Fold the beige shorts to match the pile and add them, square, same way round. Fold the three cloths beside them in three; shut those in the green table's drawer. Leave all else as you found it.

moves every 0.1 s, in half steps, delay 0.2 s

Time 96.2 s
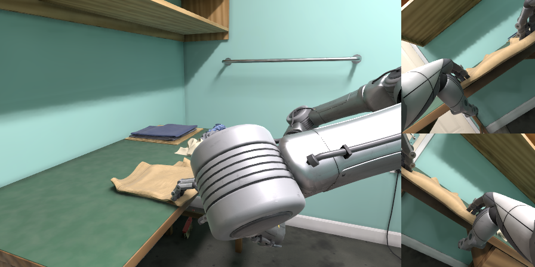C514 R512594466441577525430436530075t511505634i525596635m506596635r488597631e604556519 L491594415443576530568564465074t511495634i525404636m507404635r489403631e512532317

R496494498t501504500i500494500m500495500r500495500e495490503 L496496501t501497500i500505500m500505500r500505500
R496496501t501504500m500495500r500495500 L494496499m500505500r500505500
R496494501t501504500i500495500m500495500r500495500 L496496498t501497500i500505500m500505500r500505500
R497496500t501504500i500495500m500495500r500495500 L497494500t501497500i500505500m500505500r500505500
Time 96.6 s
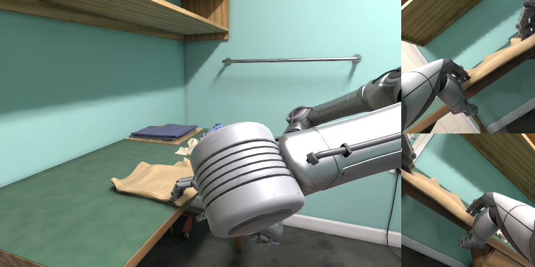C514 R512593466441577525430436530063t512510634i525589635m506590635r488590631e603555519 L490593416443577530568564465066t512491634i524409636m506410635r489410631e512531317

R497494500t501504500i500495500m500495500r500495500 L496494501t501496500i500505500m500505500r500505500
R496496501t501504500i500495500m500495500r500495500 L496496501t501496500i500505500m500505500r500505500
R494494499t501504500i500495500m500495500r500495500 L496496501t501496500i500505500m500505500r500505500
R496494498t501504500i500495500m500495500r500495500 L497496500t501495500i500505500m500505500r500505500
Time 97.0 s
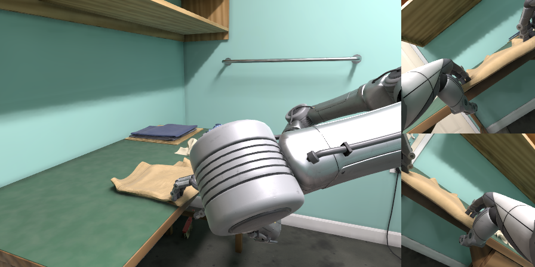C514 R511592466441577525430436530053t513515634i525584635m506584635r488584631e603554520 L489592416443577530568564465056t512488634i524415636m507416635r489416631e512530317

R497494500t501504500i500495500m500495500r500495500 L497496500t501495500i500505500m500505500r500505500
R497494500t501504500i500495500m500495500r500495500 L497496500t501495500i500505500m500505500r500505500
R496494501t501504500i500495500m500495500r500495500 L496496501t501495500i500505500m500505500r500505500
R496494501t501504500i500495500m500495500r500495500 L496496501t501495500i500506500m500505500r500505500
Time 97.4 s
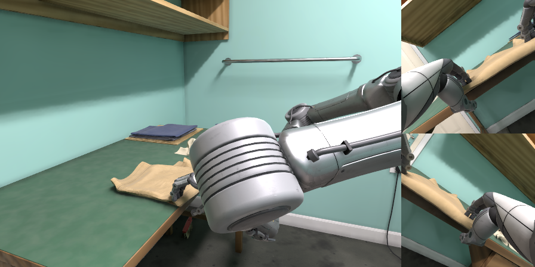C514 R510591467441577525430436530042t514520634i525579635m506578635r489577631e602554520 L488591417443577530568564465044t513482634i525420636m507422635r489422631e512530317

R496496501t501504500i500495500m500495500r500495500 L496496501t501495500i500506500m500505500r500505500
R497496500t501504500i500494500m500495500r500495500 L497494500t501495500i500506500m500505500r500505500
R497494500t501504500i500494500m500495500r500494500 L497494500t501495500i500506500m500505500r500505500e497492510
R497494500t501504500i500494500m500495500r500494500 L497496500t501495500i500507500m500505500r500506500
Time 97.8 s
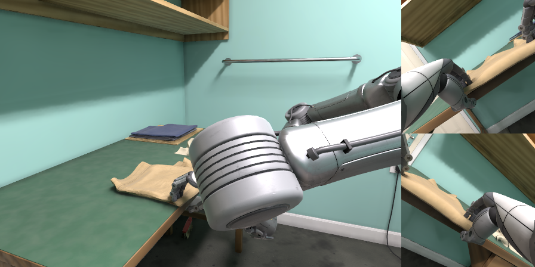C514 R509590467441577525430436530032t514525634i525573636m506572635r489571632e602553520 L487590417443577530568564465033t514476634i525427636m507427635r489427631e512529317

R494494499t501504501i500493500m500495500r500494500 L496496501t501495500i500507500m500505500r500506500
R494496499t501504501i499493500m500495500r500494500 L496496501t501495500i500507499m500505500r500506500
R497494500t501505500i499493499m500494500r500494500 L497496500t501496500i500508499m500505500r500506500
R497496500t501508499i500492499m500494499r500494500 L497496500t501495500i500507499m500505500r500506499
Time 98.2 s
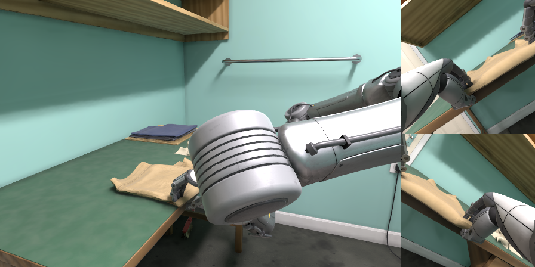C514 R508589468441577525430436530022t515529634i525567636m506567636r489564632e602552520 L487589418443577530568564465020t515470634i525434636m507433636r489434632e512528318

Rt501509499i500492499m500494499r500494500 Lt501495500i500506500m500506500r500507499
Ri500493499m500494499r500494500 Lt501494500i500507500m500506500r500506499
Rt500502500i499492499m500494500r500495499 Lt500498499i499508499m500506499r500506500
Ri499497499m500494499 Li499509498m500507499r500506500
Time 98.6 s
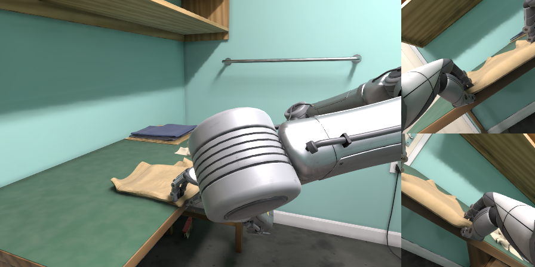C514 R507589468441577525430436530012t516532635i526560636m506561636r489557632e602552520 L486589418443577530568564465012t516468635i525439636m507439636r489440632e511527318

Rt500501499m500493499 Li499505498m500507499r500506499
Rt501507499i499495499m500497499 Lt501494499i499505499m500505499
Rt503525493i497487495m499493496r500499500 Lt503478494i497513495m499505496
Rt505540484i495479490m499489493 Lt505462486i494521491m499510494
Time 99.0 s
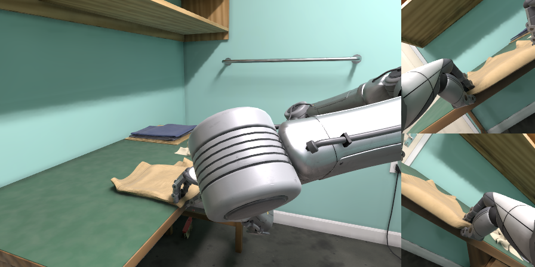C514 R507588468441577525430436530010t515530635i525556636m507557637r489552631e602552520 L486588418443576530568565465011t515471635i526443636m507443637r489446632e511527318

Rt507548475i493471485m499485491 Lt507452477i492528486m498514492
Rt506545476 Lt506455477
Rt506544477 Lt506456477i490529485m499516491
R502500499t506544476i492471485m497484491 L499502496499500498500t506457477m503515492
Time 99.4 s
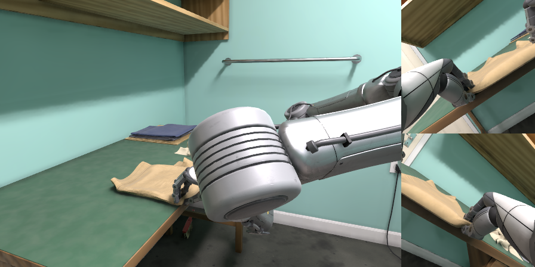C514 R507588468441576525430435530004t516537634i526556636m507558636r488553632e602552520 L486588418443576530568565465004t516464634i528443636m506443636r489446632e511527318

R499492498500500497500t506544476m497483491 L498494497498500497500t506457478r500501500
R497480500499500496500t506544476e495478506 L494482499t506456477m496516492
R496468501498500494500t506545476 L493470500497500495500t506456477i491530484
R494458502498500494500t506545476 L493462500497500495500t506456477
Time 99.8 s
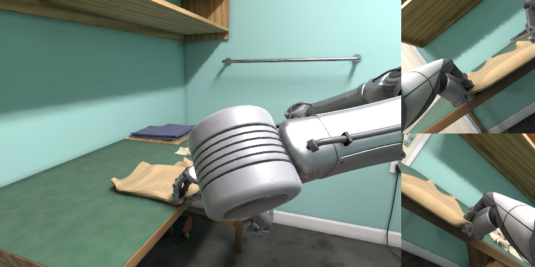C514 R507588468441577525430436530003t516537634i526556636m506558636r488553632e601551520 L486587418443577530568564465003t516463634i527443637m510444636r489447632e511526317

R493458500497500495500t506544476 L496458501497500495500t506456477e496460505
R493458500497500495500t506544476 L496460501497500495500t506456477m496516491
R494462499498500494500t506545476 L496462501498500494500t506456477
R497468500t506545476e495472506 L496468501498500494500t506456477m497517491
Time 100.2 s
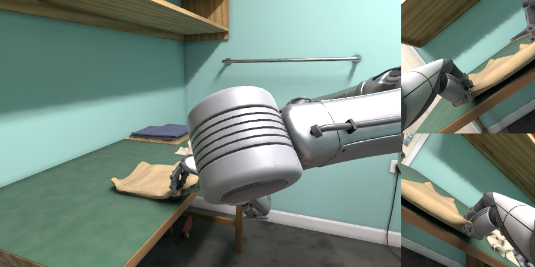C514 R505581469444580524427439531003t516537634i526556636m502557636r488553632e600546521 L484581419446579528571561463003t516463634i526443637m509444637r489447632e511520316

R497476500499500498500t506545476 L496476498t506456477
R497482500499500498500t506545476 L498482497t506456477
Rt506545476 Lt506456477
Rt506545476 L500498497t506456477
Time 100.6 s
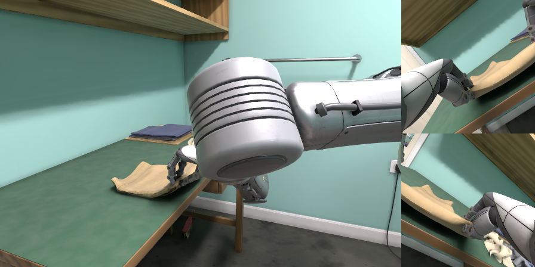C514 R504575469447581523425442532003t516537634i526556636m502557636r488553632e599541522 L483575419449582527573558463003t516463634i526443637m505444637r489448632e511514315

Rt506545476 Lt506456477
Rt506545476 Lt506456477
Rt506545476 Lt506456477
Rt506545476 Lt506456477
R502496499t506545476 L500498497t506456477
R494486502t506545476 L493488500499498498500t506456477
R483474504t506545476 L485474503t506456477
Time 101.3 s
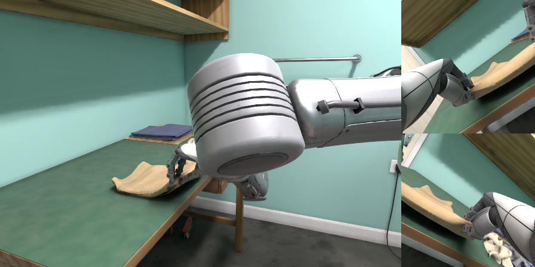C514 R504574469447582523425443532003t516537634i526556636m502557636r488553632e598540522 L483574419449582527573558463003t516463634i526443637m505444637r489448632e511514315

R474460508499498498500t506545476 L477458509t506456477e499470513
R469450512t506545476 L471448511500498500500t506456477e498458511
R466442514499496498500t506545476 L468442510499496498500t506456477
R465442513500496497500t506545476 L468442510499496498500t506456477
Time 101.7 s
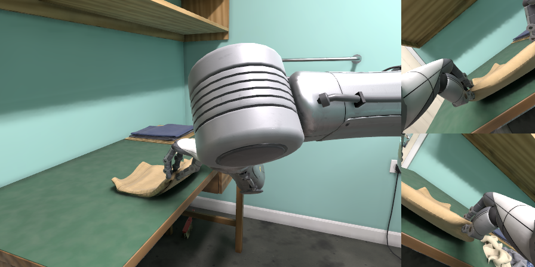C514 R501569470447582522424443532003t516537634i526556636m502557636r488553632e598537523 L480569420449582526573557463003t516463634i526443637m505444637r489448632e511510315

R466440511500496497500t506545476e493456505 L468442510499496498500t506456477
R468440510499496498500t506545476e491454501 L470440509500496497500t506456477
R469440512t506545476e494456502 L470440509t506456477
R469438512500496500500t506545476 L471438508500496500500t506456477
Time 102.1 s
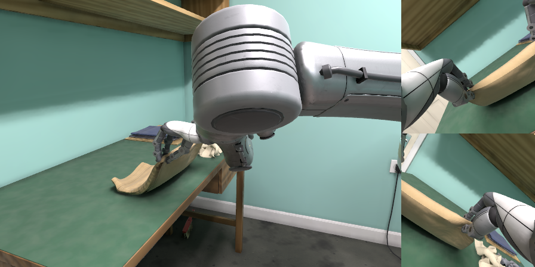C514 R493558473449583520422445530003t516537634i526556636m502557636r488553632e596528523 L473558423450583524575556464003t516463634i526443637m505444637r489448632e512502317

R471440511t506545476 L474440508t506456477e503464518
R471438511t506545476 L474440508t506456477e504462517
R473438510t506545476 L474438508t506456477
R473436510t506545476 L476438507501498502500t506456477
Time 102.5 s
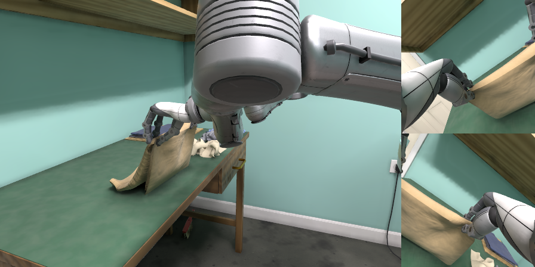C514 R486546476449584519421445528003t516537634i526556636m502557636r488553632e594519523 L467546425450584522577555466003t516463634i526443637m505444637r489448632e513494318

R474438508501500502500t506545476 L477438506t506456477
R476436507t506545476 L477438506501500502500t506456477e505472514
R476436507501500504500t506545476 L476436504t506456477e506470515
R477436509t506545476 L479436505502500503500t506456477e506472515
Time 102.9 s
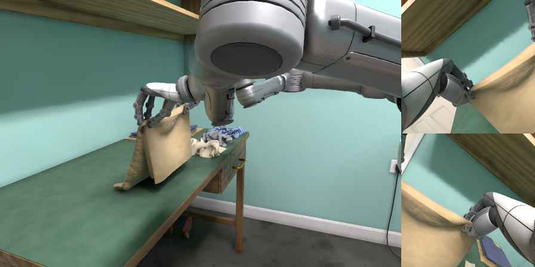C514 R480534478449584519421445528003t516537634i526556636m502557636r488553632e592512522 L462534428450584522577555466003t516463634i526443637m505444637r489448632e514488319

R477436509t506545476 L479438505t506456477e505474518
R479436508501500502500t506545476 L480438507t506456477
R482442505t506545476e493470490 L483442504501500502500t506456477
R485450503501500502500t506545476e493474490 L487448502t506456477
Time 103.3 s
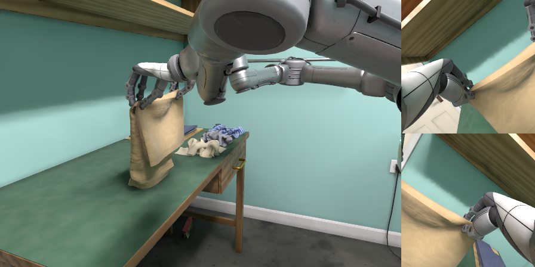C514 R475521481447583519422444528003t516537634i526556636m502557636r488553632e590506520 L456521429449583523576556467003t516463634i526443637m505444637r489448632e516481320

R490458502t506545476e495482493 L490458500t506456477
R493470500501500502500t506545476e497490495 L493468500501500502500t506456477
R497482500t506545476 L497484500t506456477
Rt506545476 L500494497t506456477
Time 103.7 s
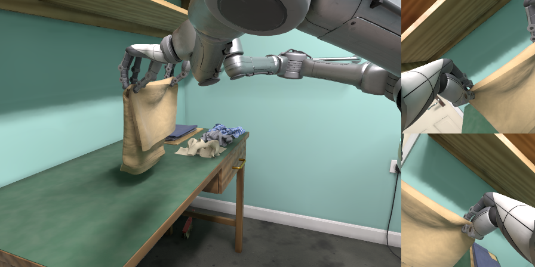C514 R471511482447583519422444528003t516537634i526556636m502557636r488553632e589499518 L453511431448582523576557467003t516463634i526443637m505444637r489448632e517477321

Rt506545476 Lt506456477
R502498496t506545476 Lt506456477
Rt506545476 Lt506456477
Rt506545476 Lt506456477
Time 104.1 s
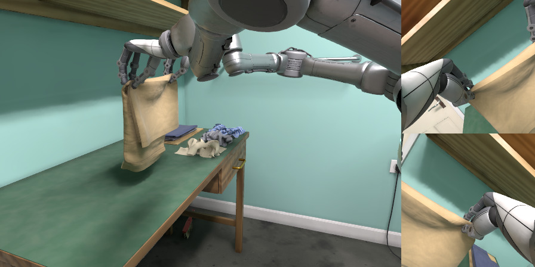C514 R471509482446582519423443528003t516537634i526556636m502557636r488553632e589498517 L452509431448582523575557467003t516463634i526443637m505444637r489448632e518476322

Rt506545476 Lt506456477
Rt506545476 Lt506456477
R500496497t506545476 Lt506456477
Rt506545476 Lt506456477
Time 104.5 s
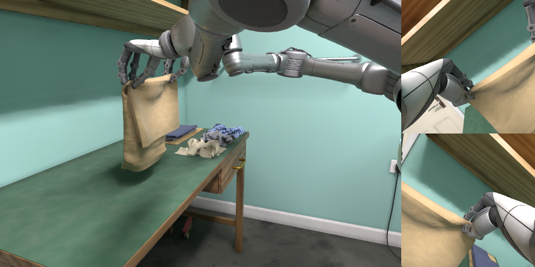C514 R471509482446582519423443528003t516537634i526556636m502557636r488553632e589498517 L452509431448582523575557467003t516463634i526443637m505444637r489448632e518476322

Rt506545476 Lt506456477
Rt506545476 Lt506456477
Rt506545476 Lt506456477
Rt506545476 Lt506456477 B501500500
